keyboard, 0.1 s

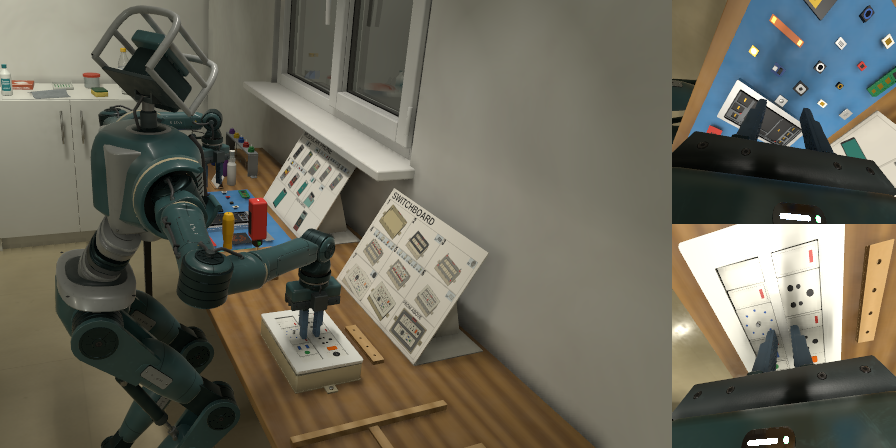R 6 749 1172, 0 100 0, 91 0 42, 20. L -353 697 1955, 0 100 0, 65 0 76, 48. Base. Camera 814, 3 38 92, 100 -9 0

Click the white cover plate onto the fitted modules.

R> z7
